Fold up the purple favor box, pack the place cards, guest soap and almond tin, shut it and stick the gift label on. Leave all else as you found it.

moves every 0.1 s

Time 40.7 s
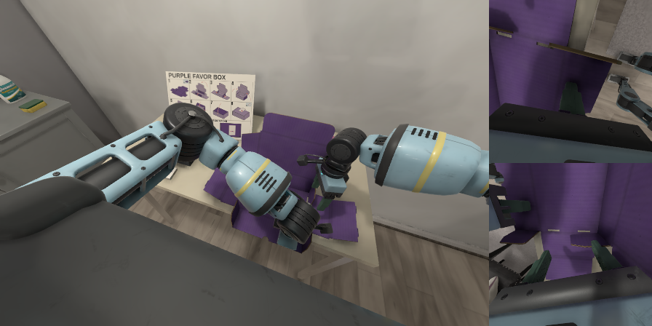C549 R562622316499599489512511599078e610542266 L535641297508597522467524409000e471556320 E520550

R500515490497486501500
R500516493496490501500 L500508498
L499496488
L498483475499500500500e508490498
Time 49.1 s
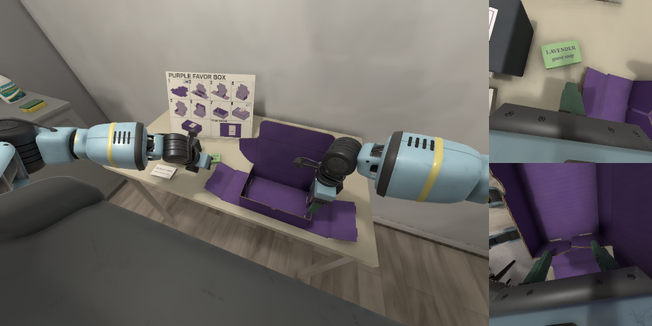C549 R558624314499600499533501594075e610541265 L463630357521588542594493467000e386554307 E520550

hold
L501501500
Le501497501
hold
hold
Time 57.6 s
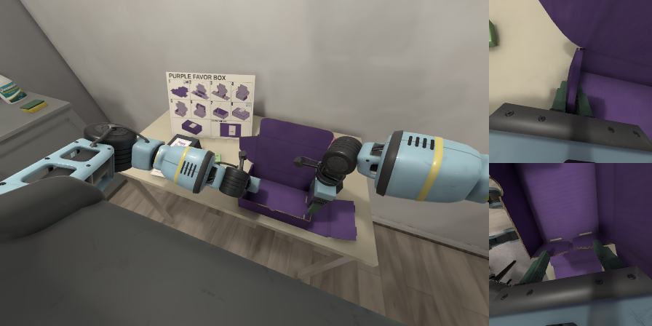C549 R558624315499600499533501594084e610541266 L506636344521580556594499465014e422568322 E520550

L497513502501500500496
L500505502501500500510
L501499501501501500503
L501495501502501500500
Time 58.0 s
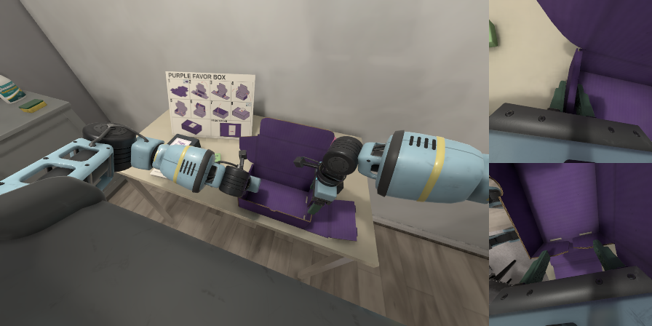C549 R558624314499600499533501594084e611541265 L506636343521581555594500465019e422567321 E520550

L500496502502500500496
L499499503501500500496
L499502502501500500496
L500503501501500500496
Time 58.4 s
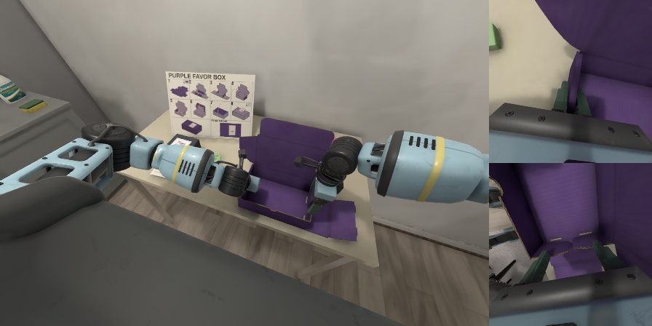C549 R558624314499600499533501594084e611541265 L505635344521580556594500465011e422567321 E520550

L500503501500500500497
L500504501
L501505500499500500497
hold
L501506500499501499500
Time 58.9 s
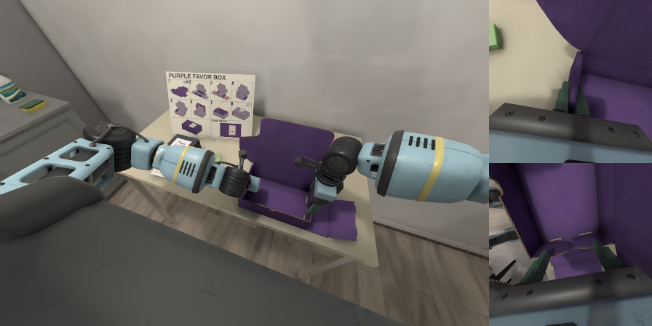C549 R558624314499600499533501594084e611541265 L505635344520580557594501466009e422568321 E520550

L501507500
L500508501
hold
L500509501e500500500
L500510501
L499511501
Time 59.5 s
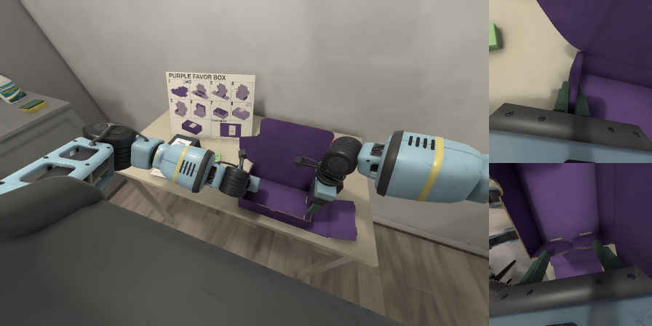C549 R558624315499600499533501594084e611541266 L505635344520580557594501466009e422567322 E520550

L499513501
L498517501
L497520502
L496522502
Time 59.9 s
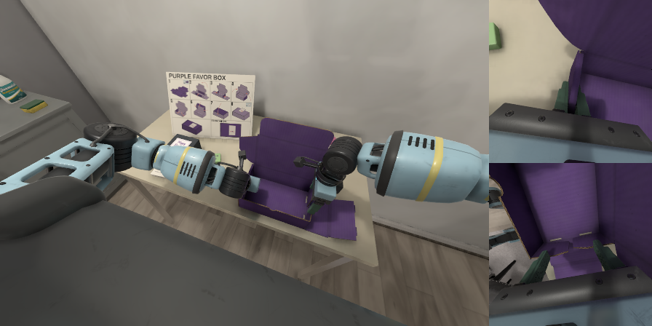C549 R558624315499600499533501594084e610541266 L505635344520579558594501466009e422568322 E520550

L495523502499502500506
L495523502
hold
hold
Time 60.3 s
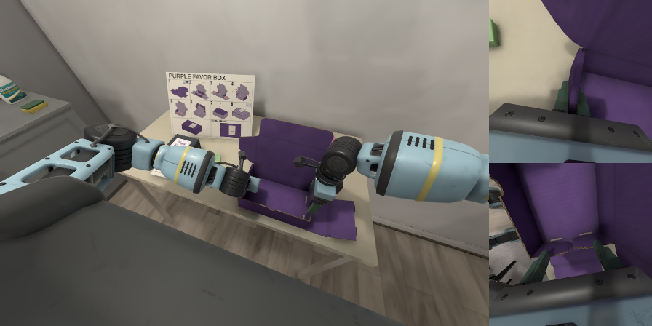C549 R558624315499600499533501594083e610541266 L505637344520580556594500466010e422568322 E520550

hold
hold
L496522503501501499510
L496525503501501499504
hold
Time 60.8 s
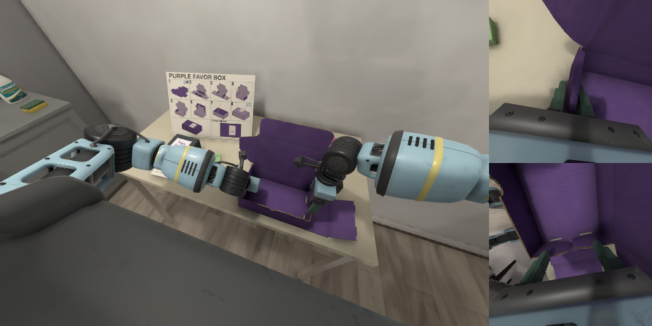C549 R558624315499600499533501594083e610541266 L505637344520582554594500466014e422568322 E520550

hold
L495523505
L495521505505501499500
L496517505
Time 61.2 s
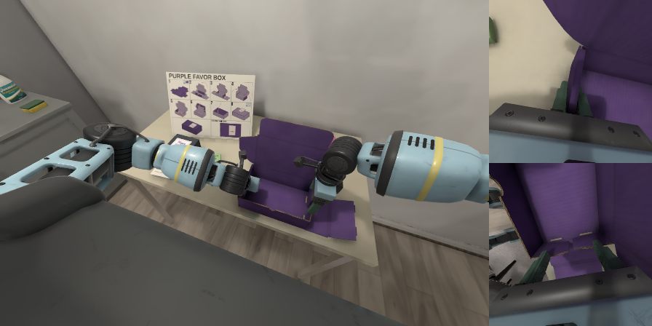C549 R558624315499600499533502594083e610541266 L505637344520583553594499466013e422568322 E520550

L498512504
L499508504
L501504503
L500504503
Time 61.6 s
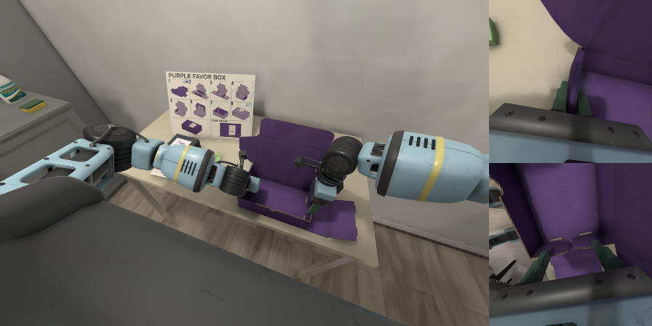C549 R558624314499600499533502594083e611541265 L505636343520582554594500465013e422568321 E520550

hold
L500506502
hold
R501512497500501500497 L500506501501501500496
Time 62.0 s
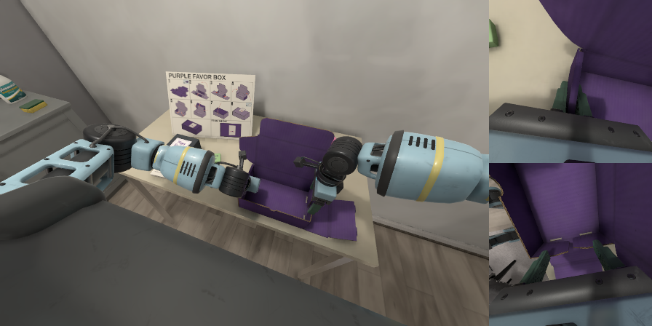C549 R558624314499600499533501594083e611541265 L505636344521581556594500465013e422568321 E520550

R501498497 L500507501e501501500
R503484496501504500494 L500508501501500499497e501501500
R511479495505514501494 L500508501501500499500
R520486492506523502494 L500508501501501499497
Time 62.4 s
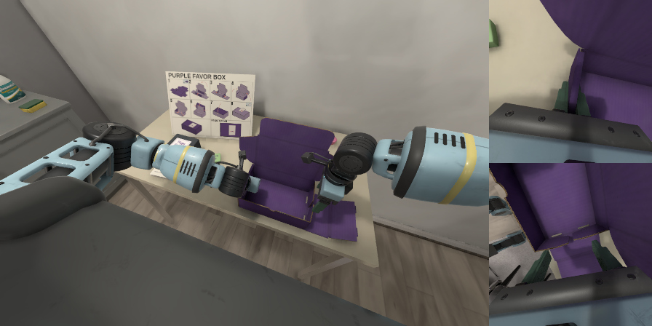C549 R561617311499600503547498588079e614537262 L505636343521581555594500465009e422567321 E520550

R526493489506527504500
R527494489506528504494e525494470
R526497489505528504500e522496471
R526500489505527504494e521500470
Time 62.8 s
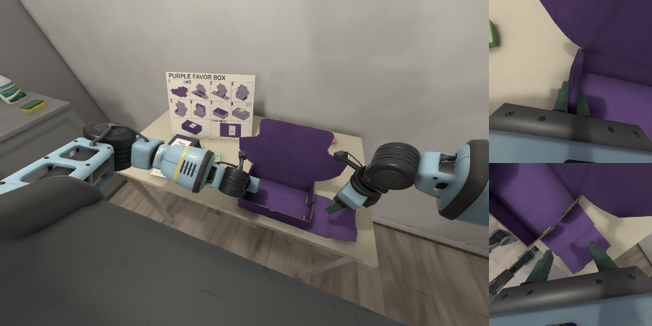C549 R571615307497599512576494565069e625536249 L505637344521581555594500465009e422567322 E520550

R527503488505527504500e519504471
R527503490506528504494e517505471
R527506492506528504500e515507472
R528508494506528504494e512507474
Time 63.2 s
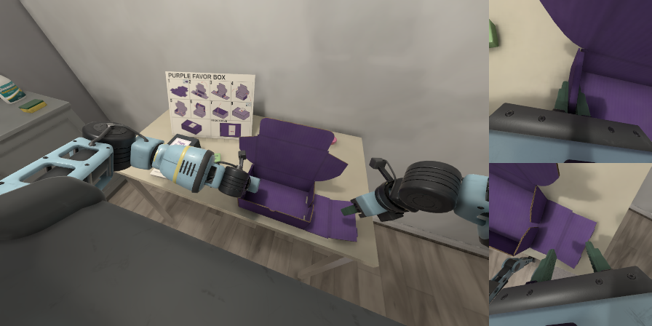C549 R585616302499597524597495522051e633537236 L505636343521581555594500465009e422567321 E520550

R528510495505528504500
R527511497505527504494
R527512498505527504500
R526514500507527503494
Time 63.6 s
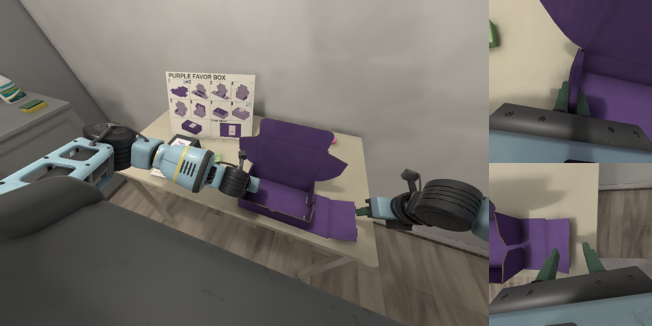C549 R597621301505595531598501480039e637542226 L505636344521581555594500465009e422567321 E520550

R523525508512520502500
R518534515516512501494
R510524511511506500500e500514497
R502508504504502500494
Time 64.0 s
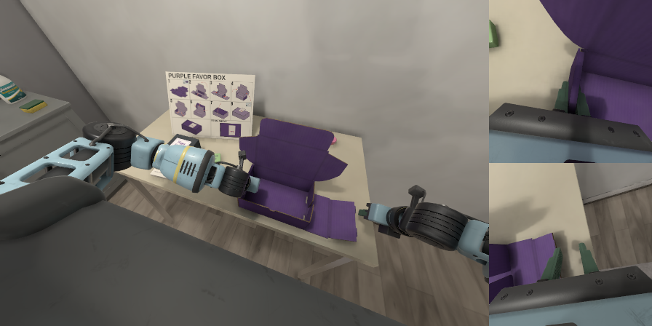C549 R603631305511589545593507464033e638549223 L505636344521581555594500465009e422567321 E520550

R499501502
R499502501500499500494
hold
R501501500500500500494
